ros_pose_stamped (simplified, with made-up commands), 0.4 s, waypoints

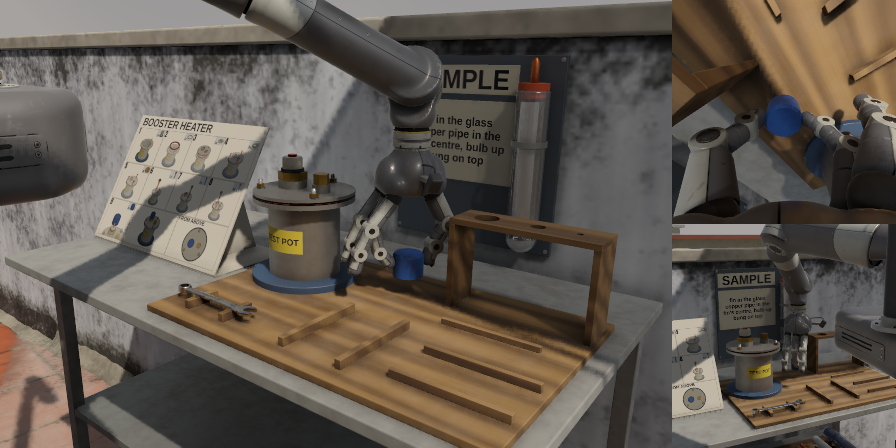R 709 38 81, 1 0 -100, -86 51 -1, 44, tips 0 -35 176, 30 98 174, 0 32 178, -30 97 176. Base. Camera -30 -565 385, 67 70 -26, 72 -69 0
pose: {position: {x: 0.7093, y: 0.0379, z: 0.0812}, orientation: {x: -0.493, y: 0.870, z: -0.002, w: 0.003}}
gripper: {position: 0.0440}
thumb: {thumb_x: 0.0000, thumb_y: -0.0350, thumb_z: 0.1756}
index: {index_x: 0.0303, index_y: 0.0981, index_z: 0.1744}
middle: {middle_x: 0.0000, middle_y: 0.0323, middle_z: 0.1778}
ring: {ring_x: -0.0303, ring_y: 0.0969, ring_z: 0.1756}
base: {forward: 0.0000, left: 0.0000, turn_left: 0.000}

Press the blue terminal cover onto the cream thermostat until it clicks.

pose: {position: {x: 0.6282, y: 0.0660, z: 0.1525}, orientation: {x: -0.569, y: 0.822, z: -0.001, w: 0.000}}
gripper: {position: 0.0291}
thumb: {thumb_x: 0.0000, thumb_y: -0.0238, thumb_z: 0.1729}
index: {index_x: 0.0303, index_y: 0.0940, index_z: 0.1763}
middle: {middle_x: 0.0000, middle_y: 0.0139, middle_z: 0.1728}
ring: {ring_x: -0.0303, ring_y: 0.0947, ring_z: 0.1765}
base: {forward: -0.0002, left: 0.0000, turn_left: 0.000}
